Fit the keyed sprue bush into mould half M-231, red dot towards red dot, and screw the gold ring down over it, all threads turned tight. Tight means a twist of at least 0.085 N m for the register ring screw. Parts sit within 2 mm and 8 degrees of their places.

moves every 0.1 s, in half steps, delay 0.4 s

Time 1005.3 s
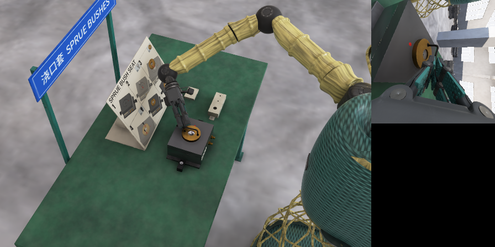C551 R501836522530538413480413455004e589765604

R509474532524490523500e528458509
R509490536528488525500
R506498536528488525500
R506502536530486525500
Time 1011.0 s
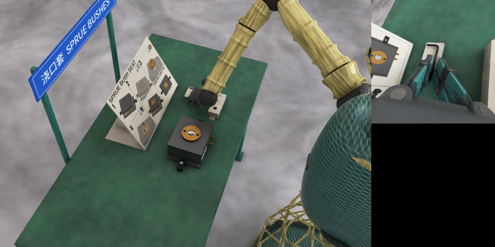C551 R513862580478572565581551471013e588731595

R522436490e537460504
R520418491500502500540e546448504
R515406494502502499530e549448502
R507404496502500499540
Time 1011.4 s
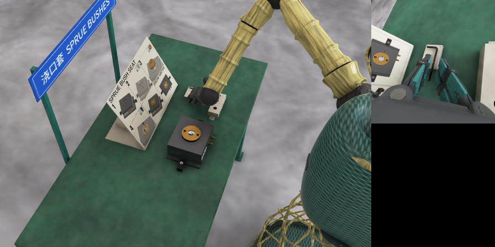C551 R515858580478573565581551471026e591729596

R502412499
R500424500499500498518e539460496
R500446500e530476499
R500468500500502500500e515486498
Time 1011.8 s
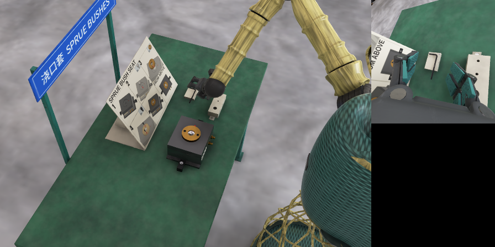C551 R519839578478572565581551471087e603716597

R499486498e503494498
hold
hold
R500500500
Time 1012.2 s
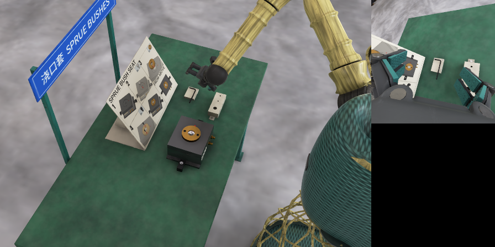C551 R519824578478573565581550471112e610709597

hold
hold
hold
hold
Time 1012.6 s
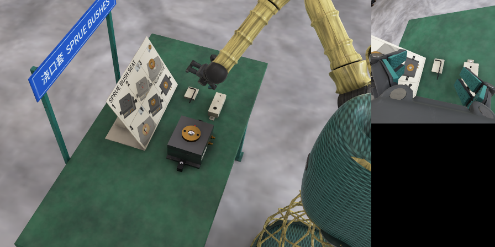C551 R519823578479573565581550470112e610709597

hold
hold
hold
hold
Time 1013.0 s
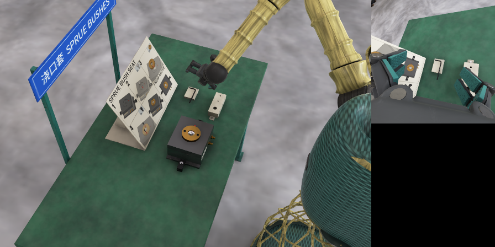C551 R519823578479573565581550470112e610709597

hold
hold
hold
hold
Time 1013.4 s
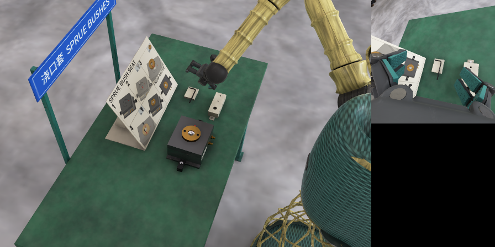C551 R519823578479573565581550470112e610709597

done
